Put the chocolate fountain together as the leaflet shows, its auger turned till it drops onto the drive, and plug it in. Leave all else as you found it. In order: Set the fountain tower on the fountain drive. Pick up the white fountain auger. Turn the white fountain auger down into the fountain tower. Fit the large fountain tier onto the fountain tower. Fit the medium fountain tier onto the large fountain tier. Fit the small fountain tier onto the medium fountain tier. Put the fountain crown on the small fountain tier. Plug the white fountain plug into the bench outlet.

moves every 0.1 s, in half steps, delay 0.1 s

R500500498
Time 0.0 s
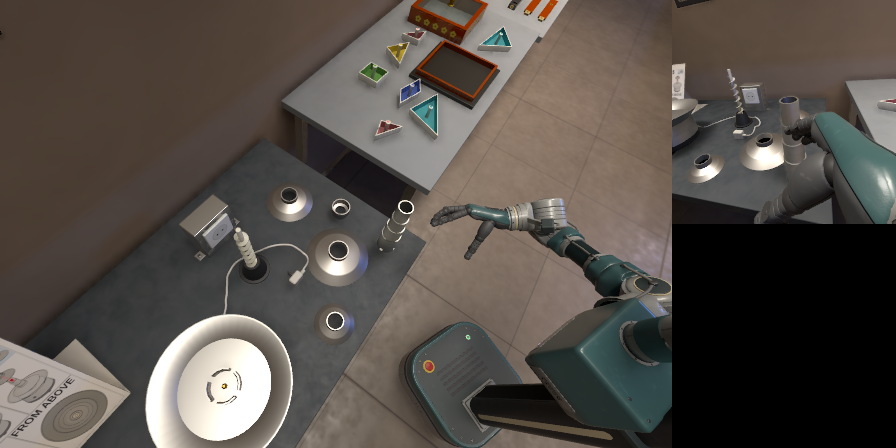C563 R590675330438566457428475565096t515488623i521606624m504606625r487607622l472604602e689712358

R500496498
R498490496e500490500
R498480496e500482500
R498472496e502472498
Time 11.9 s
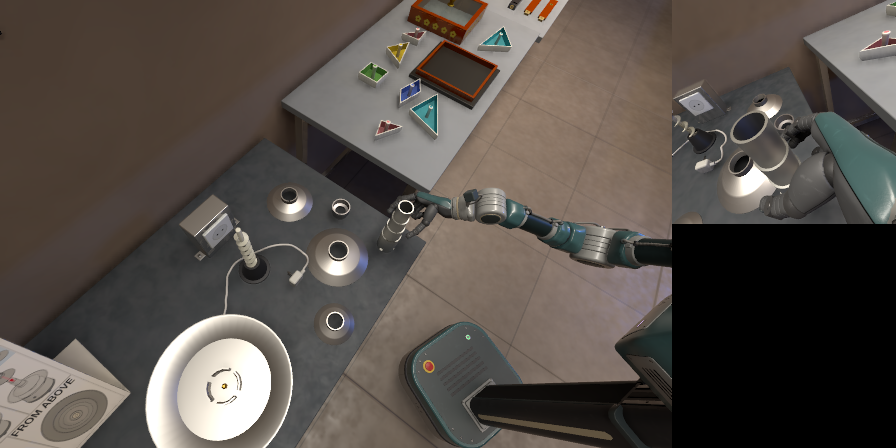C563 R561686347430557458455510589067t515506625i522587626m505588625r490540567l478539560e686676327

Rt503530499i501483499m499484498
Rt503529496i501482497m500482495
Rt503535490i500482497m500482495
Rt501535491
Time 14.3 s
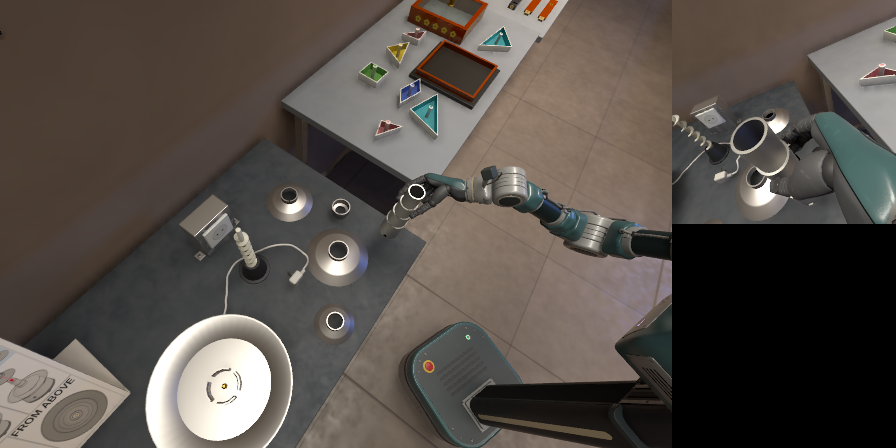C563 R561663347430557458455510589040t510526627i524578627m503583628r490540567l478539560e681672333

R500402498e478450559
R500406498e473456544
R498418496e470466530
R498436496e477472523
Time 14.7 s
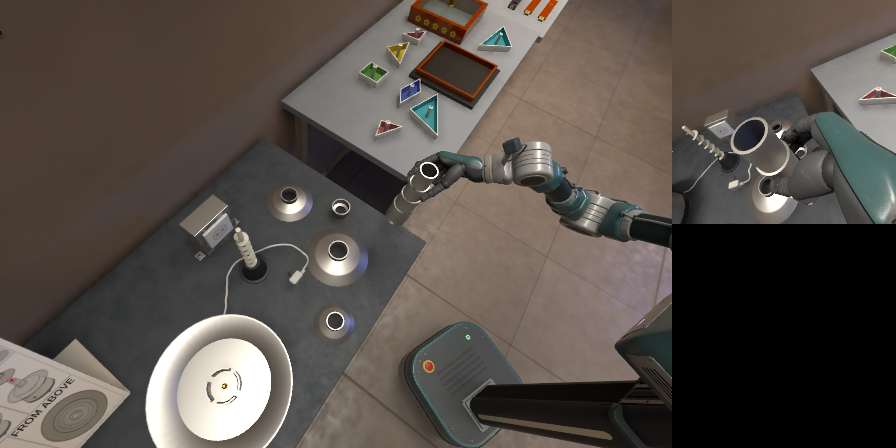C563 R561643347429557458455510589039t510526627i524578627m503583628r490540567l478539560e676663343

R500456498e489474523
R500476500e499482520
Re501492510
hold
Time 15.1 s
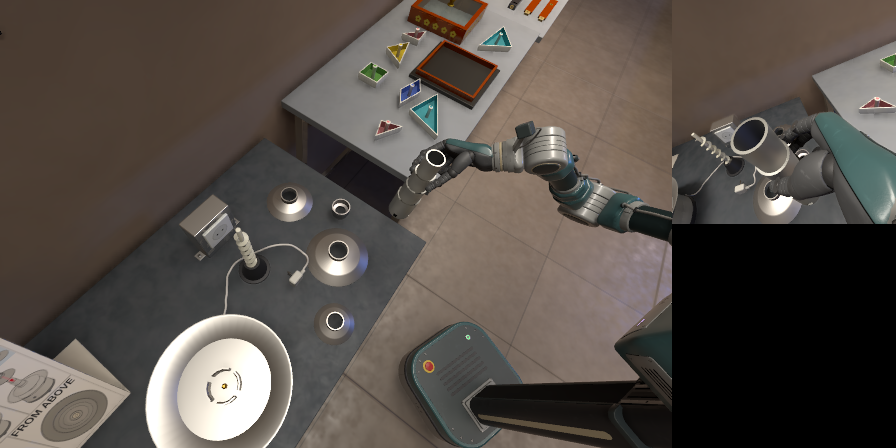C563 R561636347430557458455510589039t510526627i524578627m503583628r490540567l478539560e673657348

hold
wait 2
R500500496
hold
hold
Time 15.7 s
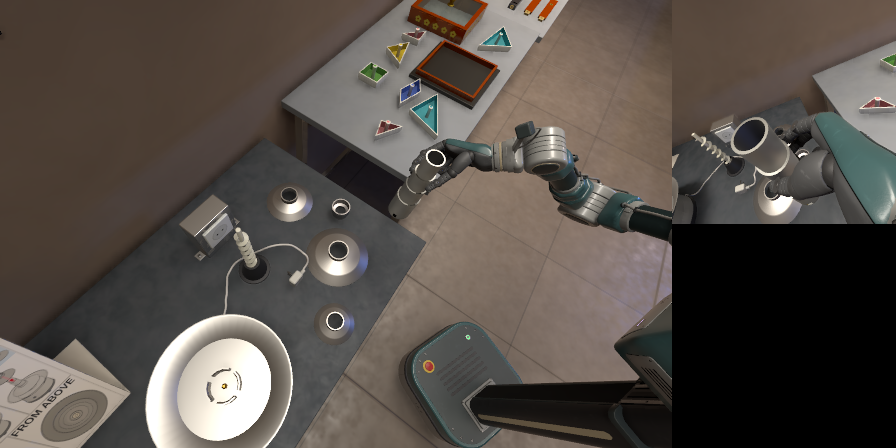C563 R561636347430557458455510589039t510526627i524578627m503583628r490540567l478539560e673657348

hold
B501501503
B504505512
B509510525
B514516538
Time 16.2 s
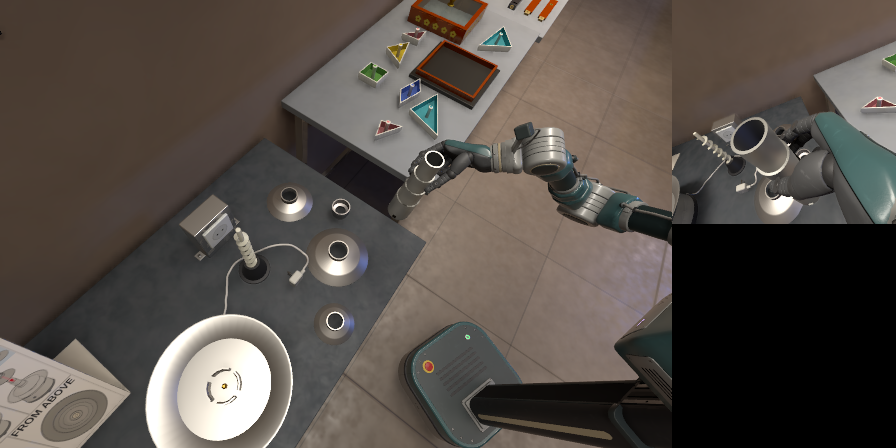C563 R560636346430557457454510588039t510526627i524578627m503583628r490540567l478539560e671657348

B519522549
B522526559
B524529567
B525532573
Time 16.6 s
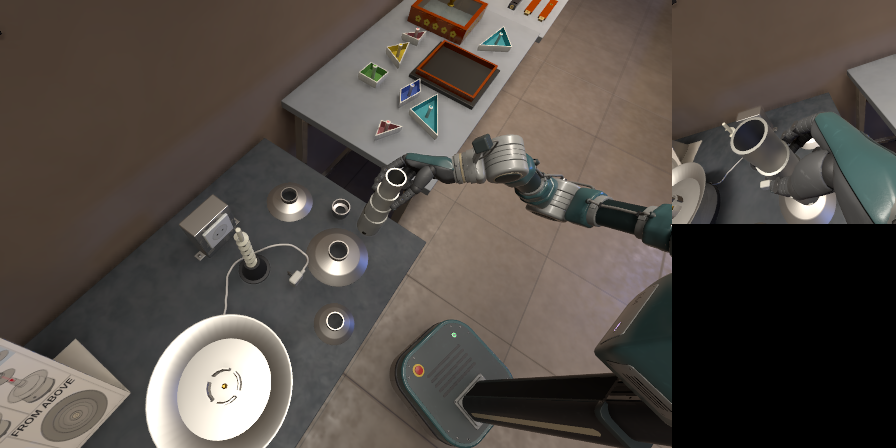C563 R536636333437557448442510581040t510526627i524578627m503583628r490540567l478539560e647657350

B526534576
B527534578
B526533577
B525532573
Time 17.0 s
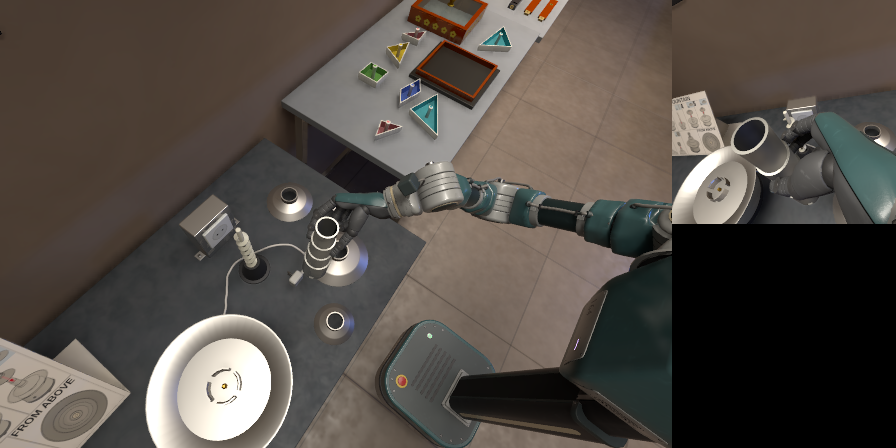C563 R504636304450557435426510566039t510526627i524578627m503583628r490540567l478539560e608657345

B523529567
B521526560
B518521550
B514516539
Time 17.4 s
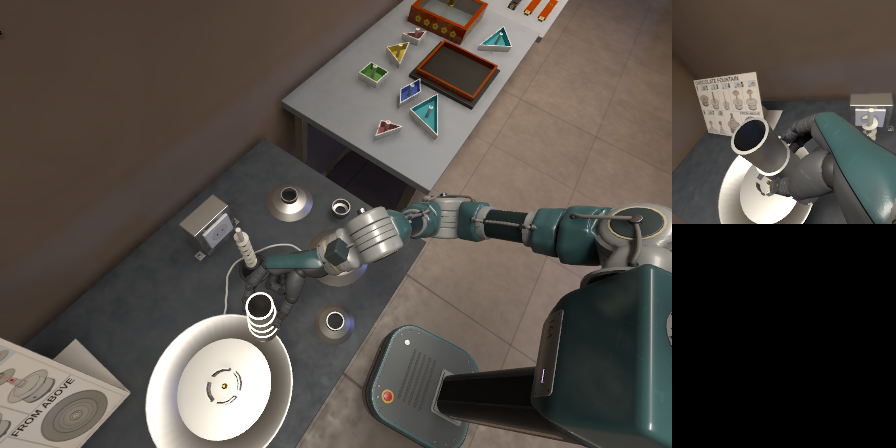C563 R481636272464557426414510550039t510526627i524578627m503583628r490540567l478539560e575657334

B510511526
R504496500500500502500 B505506514
hold
hold
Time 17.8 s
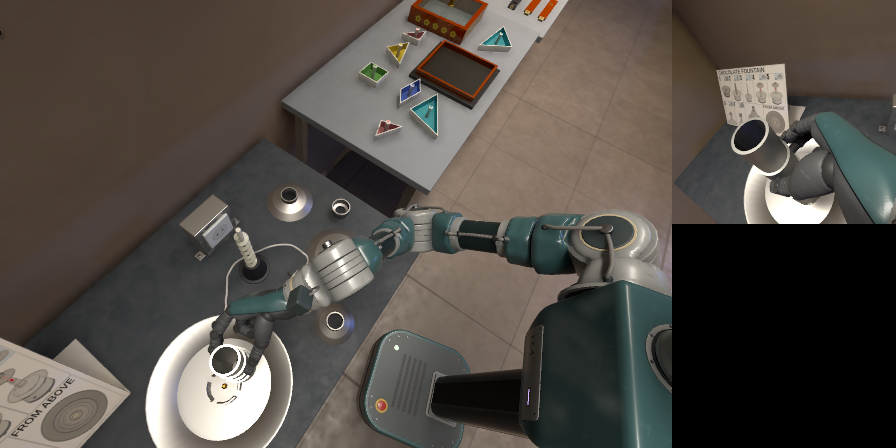C563 R473636256470557424410509542039t510526627i524578627m503583628r490540567l478539560e561657327

hold
hold
hold
hold
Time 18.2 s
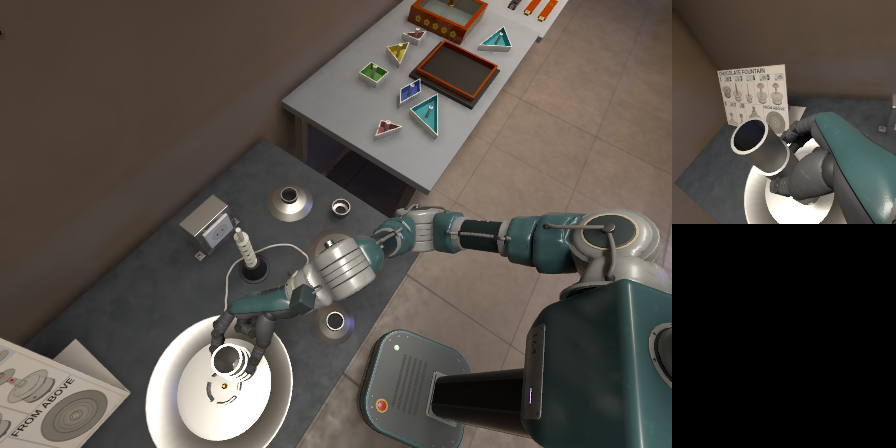C563 R474636257470557423410509542039t510526627i524578627m503583628r490540567l478539560e561657327

hold
hold
R487504491500500498500e488486505
R469510484498498496500e477472509
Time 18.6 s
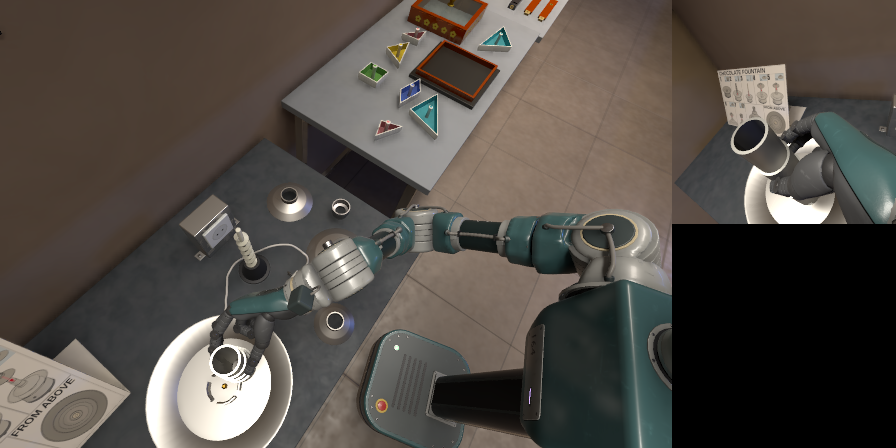C563 R474636257470557423410509542039t510526627i524578627m503583628r490540567l478539560e561657327

R449516479498496492500e466470494
R441522474499496490500e463478476
R449534475498498492500e474490470
R465542482498498494500
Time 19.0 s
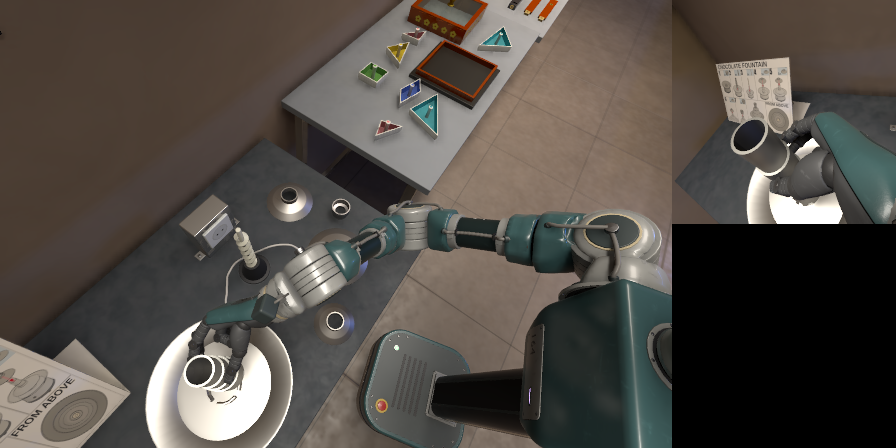C563 R464640253476558422409515540039t510526627i524578627m503583628r490540567l478539560e555652325

R485538491
R496528498
R502516500
hold
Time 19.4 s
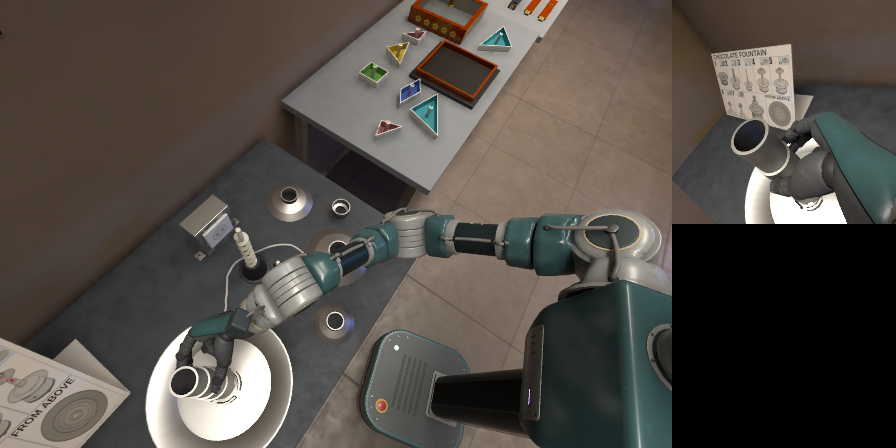C563 R459648250478558421409518538039t510526627i524578627m503583628r490540567l478539560e554653322

R502498498
hold
hold
hold
hold
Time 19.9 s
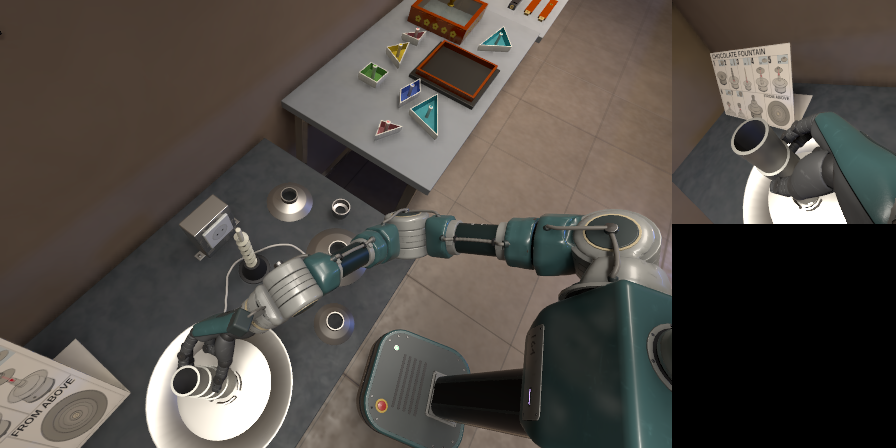C563 R459648251478558421410518539039t510526627i524578627m503583628r490540567l478539560e554654322

R502496498
hold
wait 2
R502502496
R502506492
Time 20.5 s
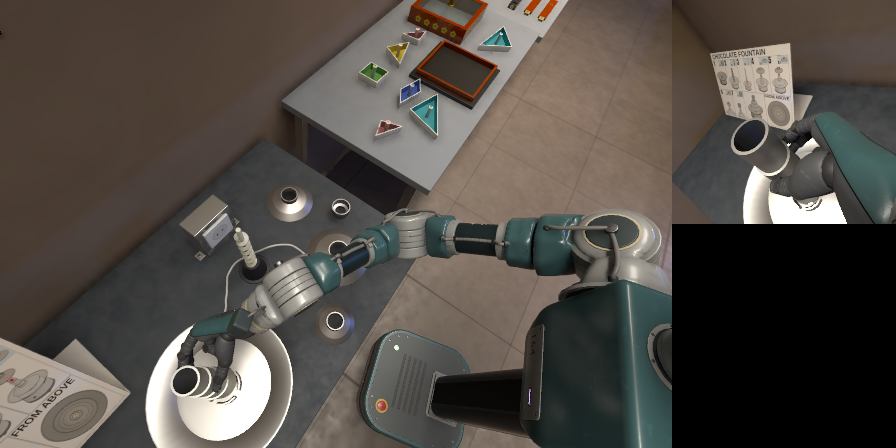C563 R459648251478558421409518539039t510526627i524578627m503583628r490540567l478539560e554654322

R501510490
R500510492
R502512494
R502512496
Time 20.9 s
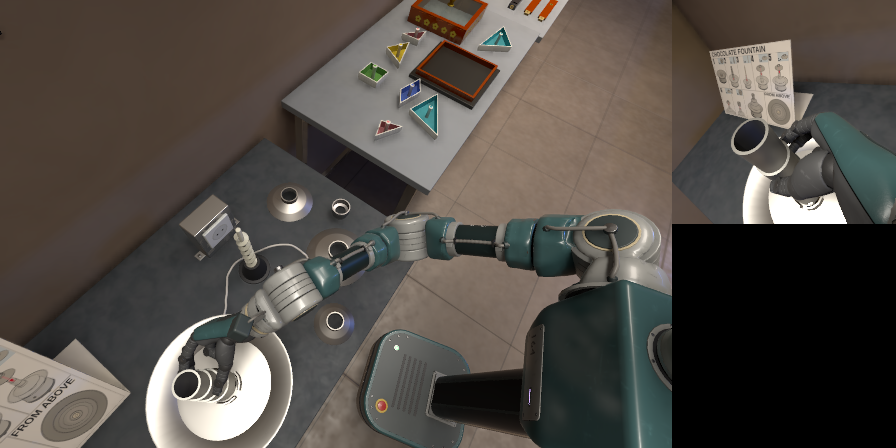C563 R459651249478558422410518539039t510526627i524578627m503583628r490540567l478539560e555655321

R502514498
R502512498
R502508498
hold
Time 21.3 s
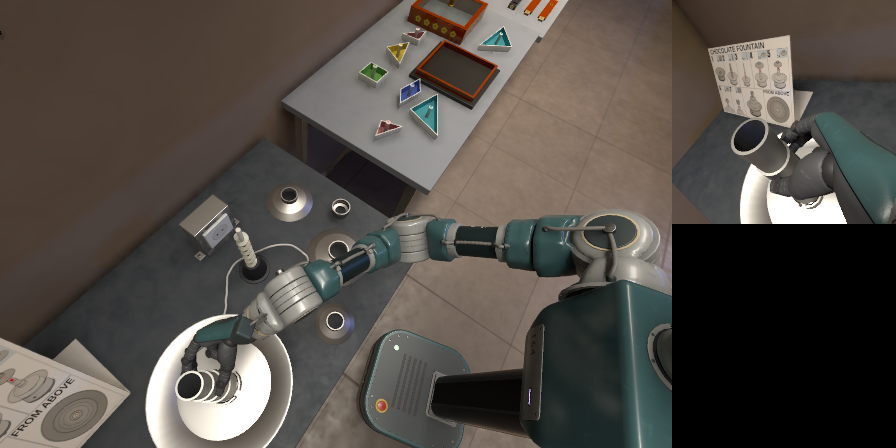C563 R459654249478558421409518539039t510526627i524578627m503583628r490540567l478539560e556656320

hold
hold
R500504500
R500510500
R500516500500500498500
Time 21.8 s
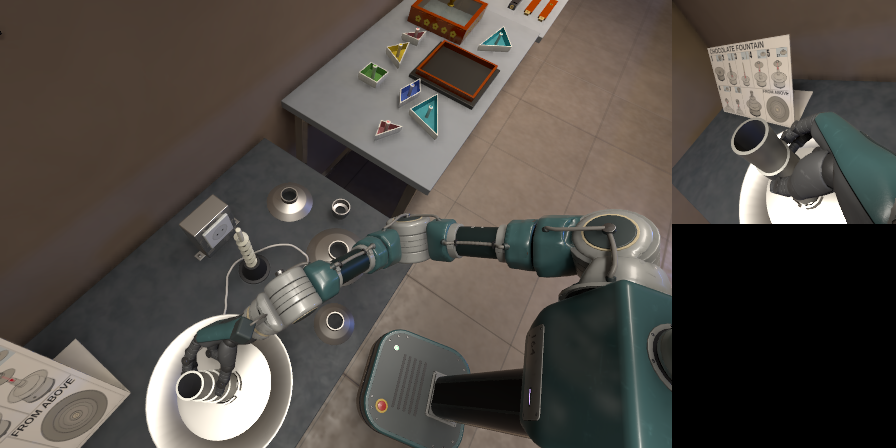C563 R459655249478558421409518539039t510526627i524578627m503583628r490540567l478539560e556656320

R500514500
hold
R502502498
hold
hold
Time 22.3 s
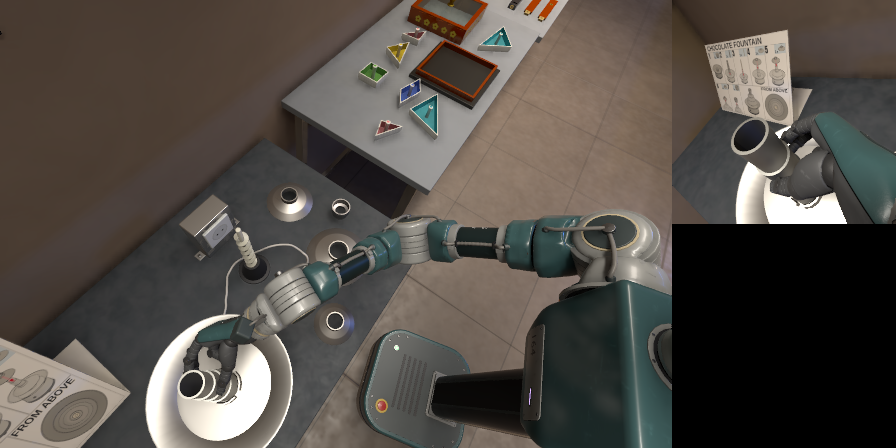C563 R459657249478558421410518539039t510526627i524578627m503583628r490540567l478539560e557657320

Rt501518496i500491499m500490498
R502502500t499500500i499500500m499500500
R502502502t500499500i500501500m500501500
R502502504t499499500i500502500m500502500
Rt499499500i500502500m500503500
Rt499498499i500503500m499504500
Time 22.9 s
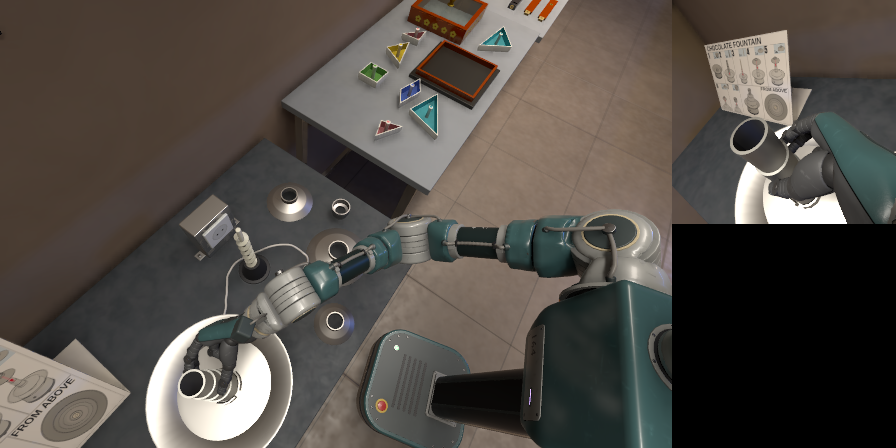C563 R459657250478558421410519539043t511523627i524580627m504583628r490540567l478539560e557657321

R502500498t502494498i500505499m500509499
Rt504487497i500509499m502510498
Rt504484498i500512499m502512498
Rt502487498i500511499m502510498
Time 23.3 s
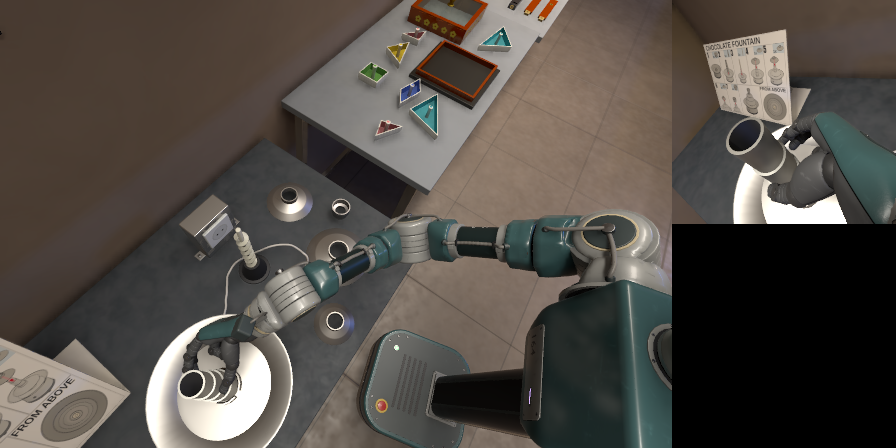C563 R459658251478558421410519539056t512518626i524586626m504591627r490540567l478539560e557657321

R504496502t501508499i500497499m501496499
R509488521t501512500i500489500m501489500
R514480541t501513500i500488500m501488500
R516472561504498502500t500509500i500488500m500489500e513482549
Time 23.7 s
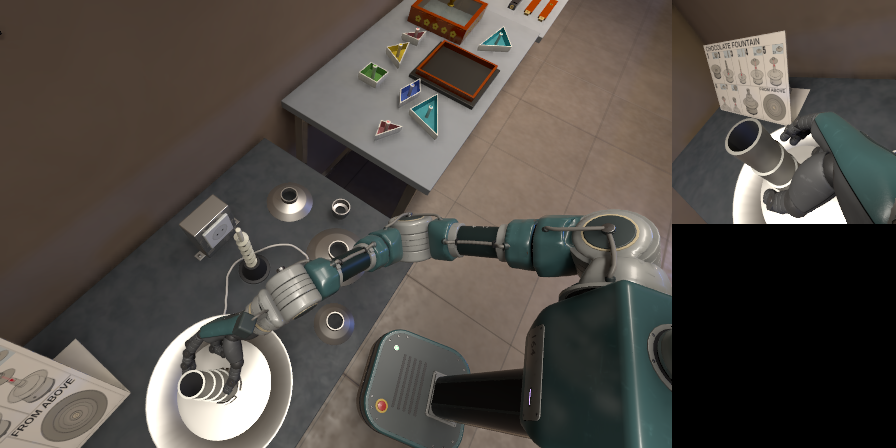C563 R460656254478558421410519539056t515517624i524586625m506590626r490540567l478539560e559657324

R516472573512496503500t500501500i500488500m500488500e514474559
R511478581522494505500t500501500i500488500m500488500e514468559
R509486581530490508500t500501500i500495500m500488500
R507488579533488510500i500496500m500494500
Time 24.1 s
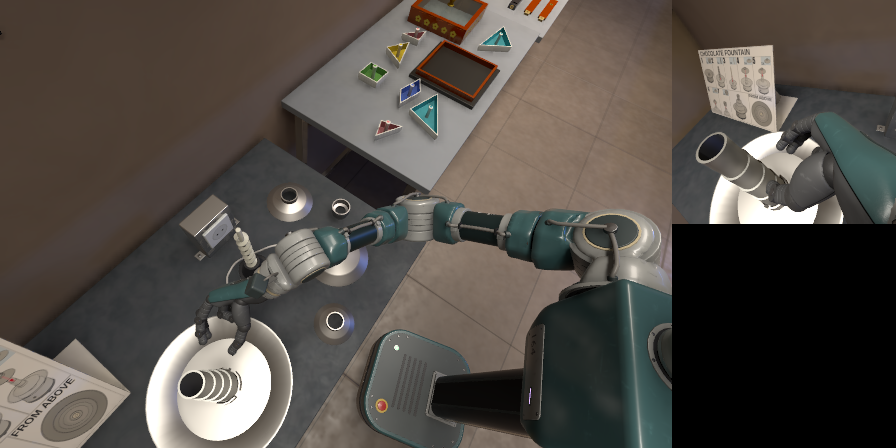C563 R462652268479564426408513538040t515521624i524574626m506578626r490540567l478539560e561653334

R507488577533488510500t500499500i500499500
R507490575533490510500t501508498i500494499m500496498r500500498l501500499
R507490577533490510500t500501500i500499500m500498500r500500499l501500500
R507492577533490510500t500507499i500496499m500496499r500500499l501500499
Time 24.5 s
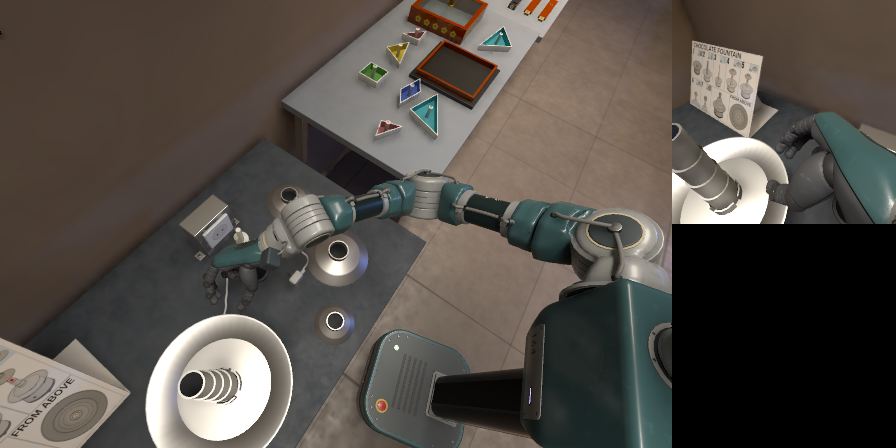C563 R463650286479579442405498532033t515523624i524570625m506571625r490540566l478539560e565646344

R507490577533488510500t500498501i500502501m500500501
R507490575533488510500i500502500r500500501l500499500
R507492575533490510500l500500501
R507492575533490510500t500498500
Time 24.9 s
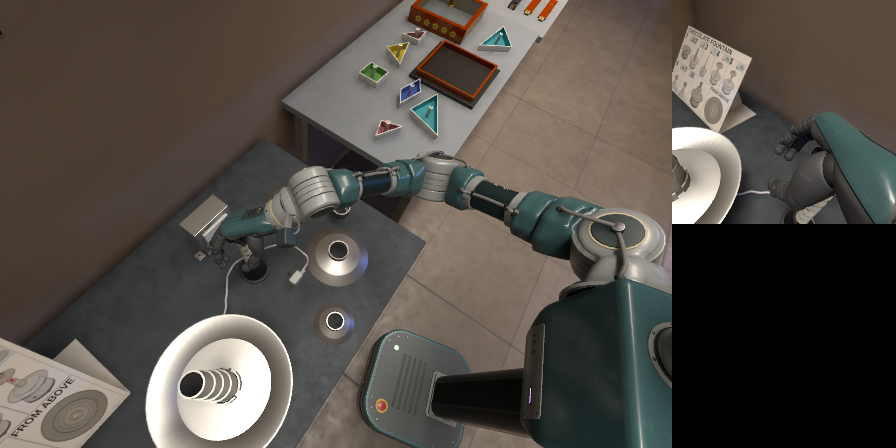C563 R465649303476589461404484521028t515525624i524569626m506569625r490540566l479539559e570640352

R507492575531490510500e528470534
R508492571530490508500
R506492562528490508500
R505496544522494507500
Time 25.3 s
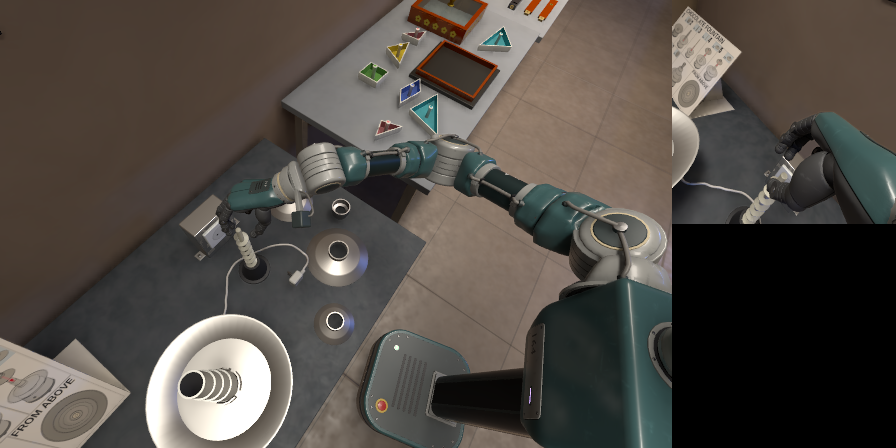C563 R466647320472594480404473509031t515524624i524570625m506569625r490540566l479539560e576634359

R504498528514496505500
R503498510
hold
R500498496
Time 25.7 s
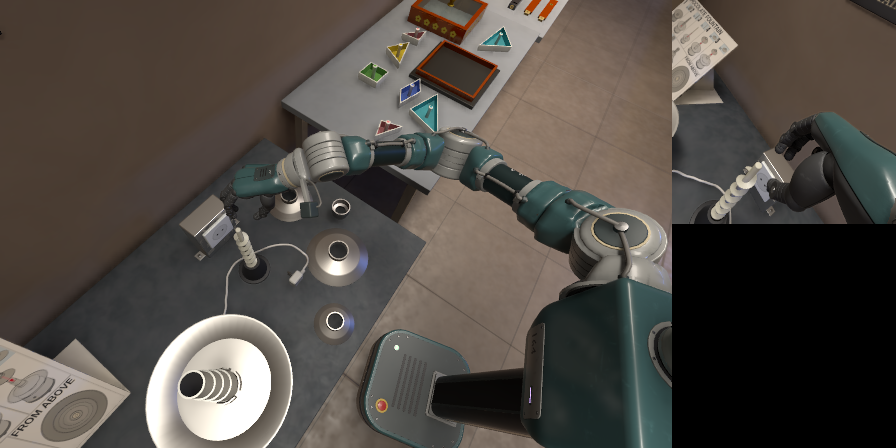C563 R466647328469595490405469502031t515523624i524570625m506569625r490540566l479539560e579632362

hold
R498504496
R491516489
R483530483
R481540479
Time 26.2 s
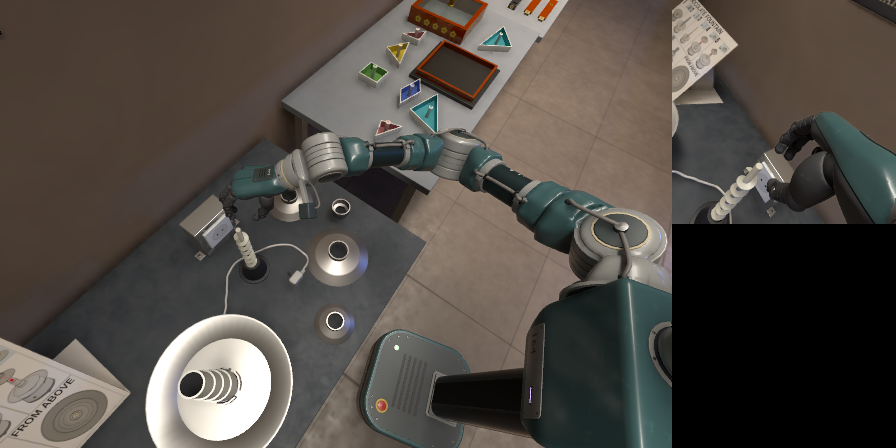C563 R465649327469595490405469503031t515523624i524570625m506569625r490540566l479539560e577634360

R485542483502500500500
R491536487
R498530494
R502526496
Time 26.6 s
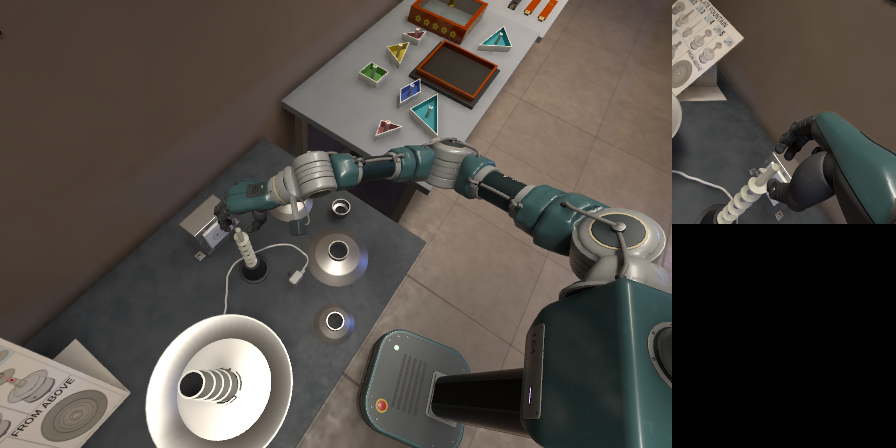C563 R462657325469595490405469502031t515523624i524570625m506569625r490540566l479539560e576637358

R502520498
hold
hold
hold
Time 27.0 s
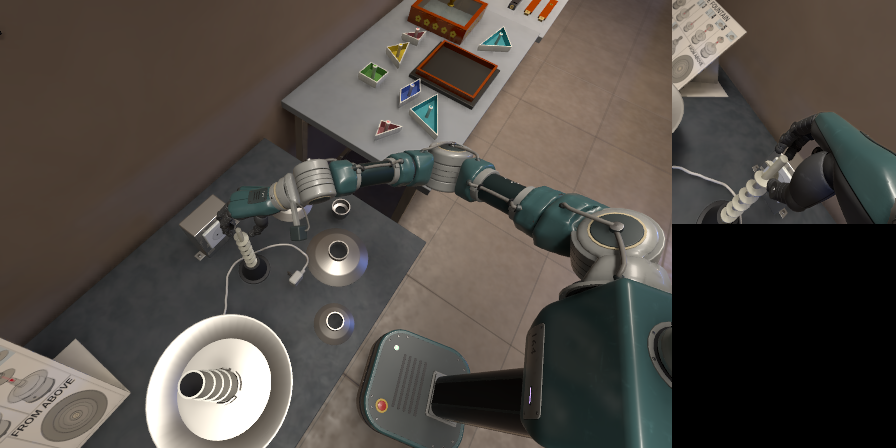C563 R462661325469595490405469502031t515523624i524570625m506569625r490540566l479539560e577639357

Rt500506501i498497501m498497501
hold
Rt500507500i499497500m498496500
Rt501509499i500497500m499495499
Rt501509499i500497500m500494499
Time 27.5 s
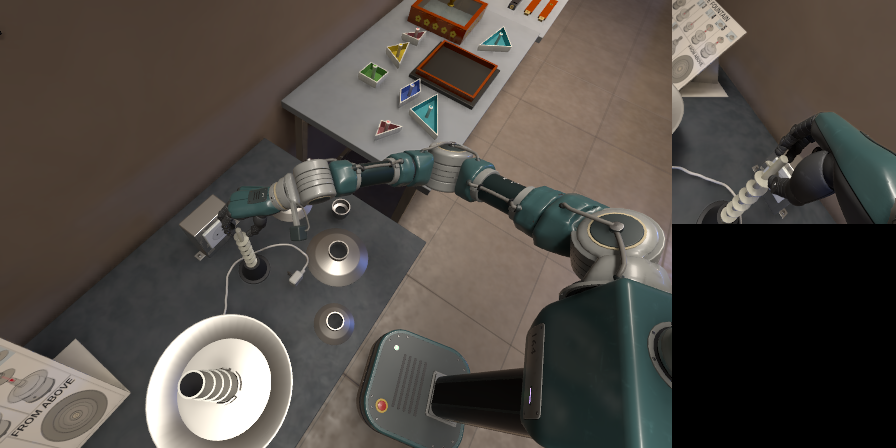C563 R462661325469595490405469502022t515530625i522567626m504566626r490540566l479539560e577639357

Rt501509499i500497500m500495499
Rt501508499i500496500m500495499
Rt501506499i500496499m500495498
Rt500505499m500495498
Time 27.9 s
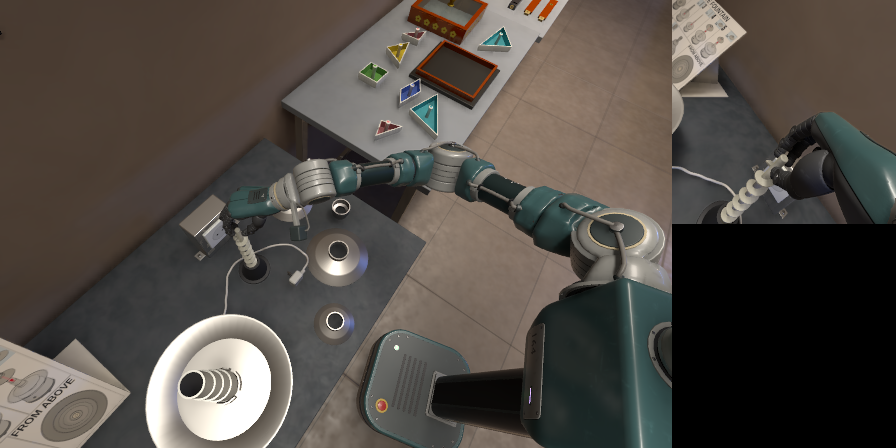C563 R462661325469595490405469502007t517540624i522564626m504560625r490540566l479539560e577639357

Rt500508498i499496499m500495498
Rt500511497m500495499
Rt501512496i499496500
R500496496t501511496m501496499
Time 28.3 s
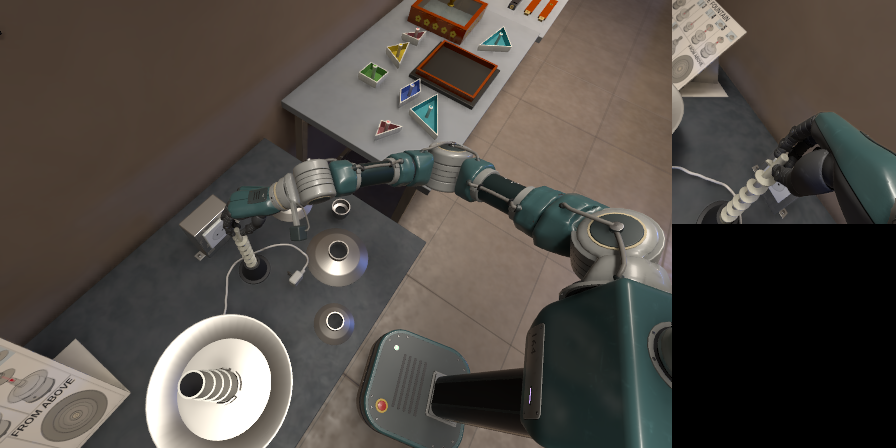C563 R462661325469595490405469502002t516542624i522564626m504555623r490540566l479539560e577639357

R500482496t500509496m501495498
R502464498t500507497m501495498
R502450498
R502440498
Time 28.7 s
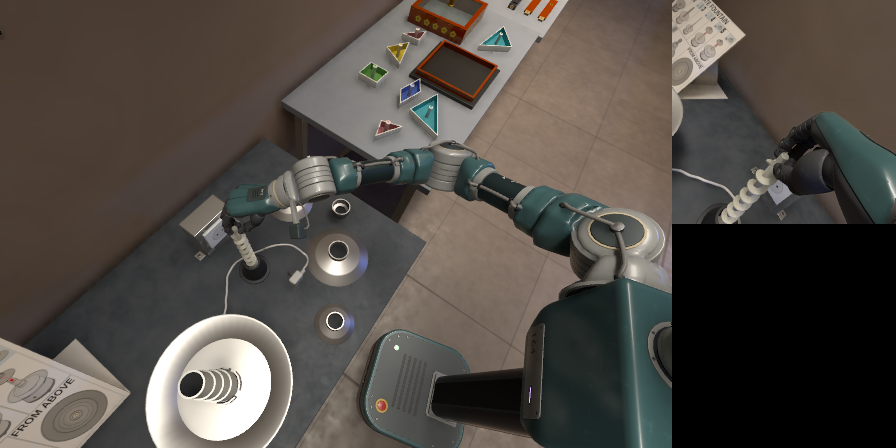C563 R462658325469595490405469502000t515544623i522565627m505552623r490540566l479539560e576638358

R500438496
R500440496
R500452496t499501500m499498499e490474507
R502466498t499501499m499498498
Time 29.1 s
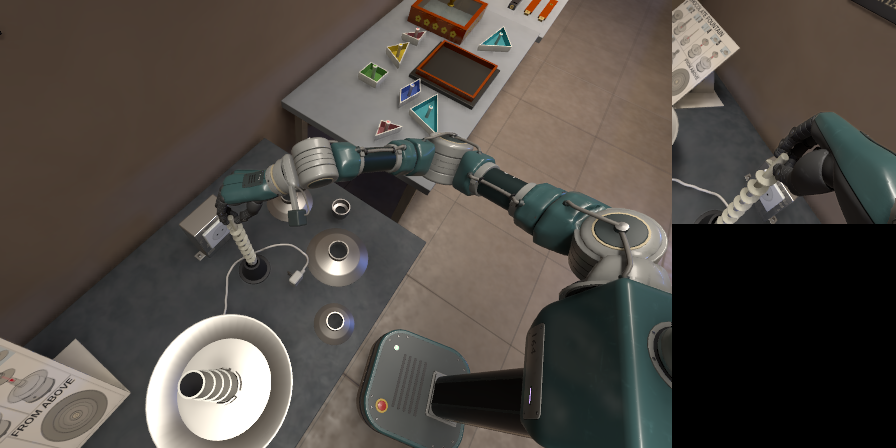C563 R462646324469595490405469502000t515543623i522564627m505551623r490540566l479539560e573633359

R502482498
Rt500504498m500498498
Rt501507497m501499499
Rt501509497m501499500
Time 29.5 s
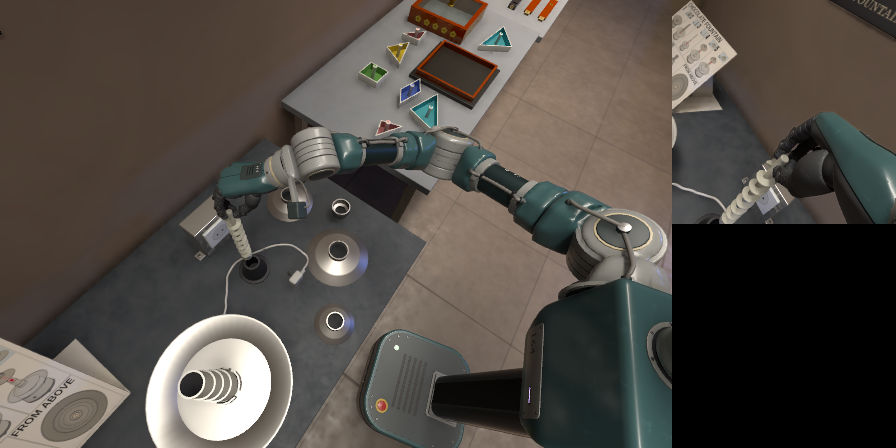C563 R462641325469595490405469502000t514541623i522562627m504550621r490540566l479539560e573630360

hold
R502494494
R501488488500498500500t500502500m500500501
R499474478500496500500t500503500
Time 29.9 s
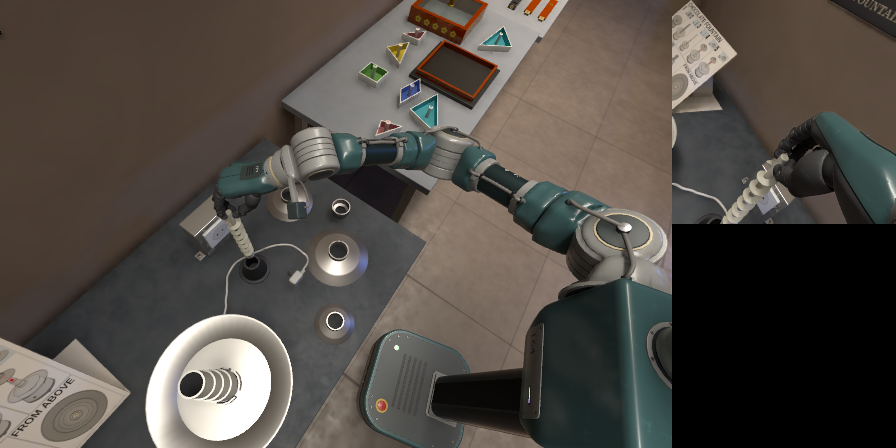C563 R462641324469595490405469502000t515542623i522563627m505550622r490540566l479539560e572630360

R500460468500494500500t501504499
R501444456500490500500t501507498m499500499
R499432446500488500500t501508497
R500422438498486500500t502509496m499501499
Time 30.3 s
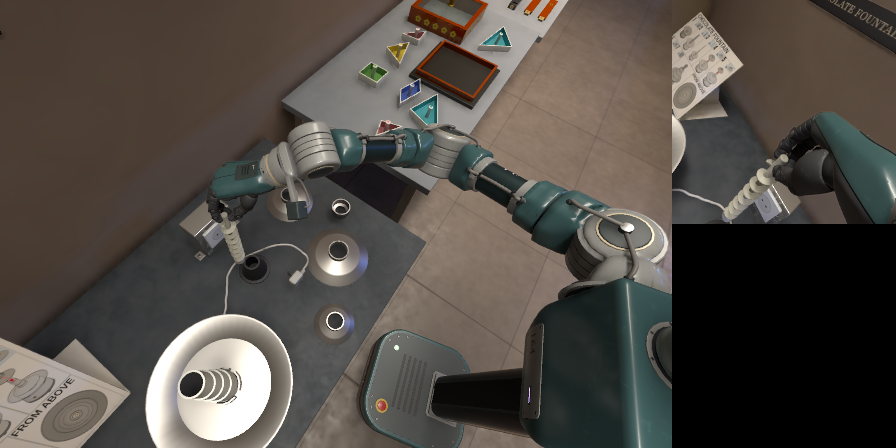C563 R462633318470595489405469498000t515542624i522563627m504550622r490540566l479539560e569627358

R498416434498486500500
R498414432500486500500t501501499m501499500
R498416432500486500500
R500416432498486500500t501501500
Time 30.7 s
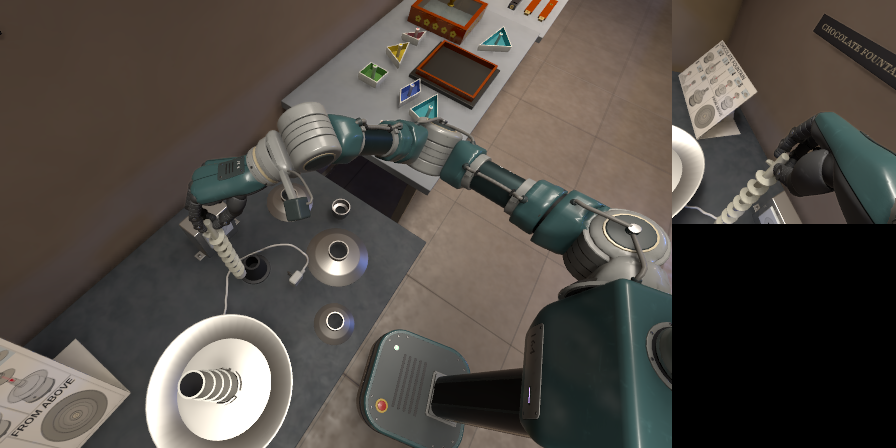C563 R461616305471595485405469488000t515543623i522564627m503551622r490540566l479539560e559619354

R500414434498486500500t501503499e458446469
R498412432500486500500t501506499e460440467
R498414432500486500500t502508498
R498416432498484500500
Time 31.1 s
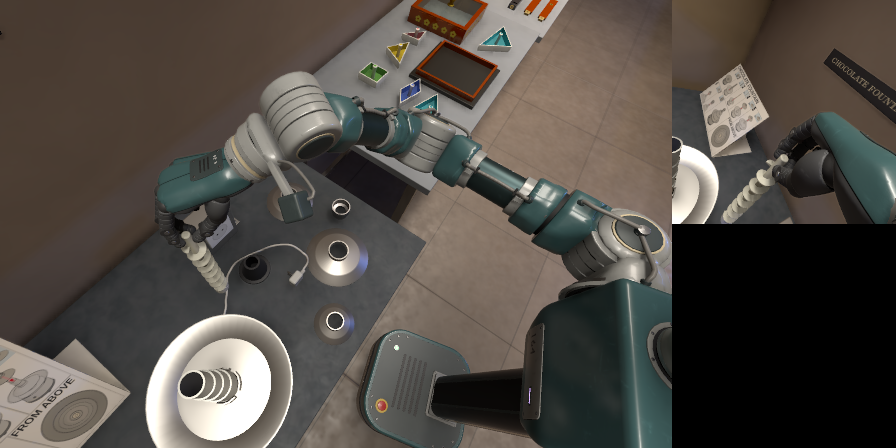C563 R461596289474595481407470478000t515542624i522563627m504550622r490540566l479539560e548605345

R498414432498484502500
R498418430498486502500t500501499
R501422426500486500500t500502499
R499434420500486500500t500503498
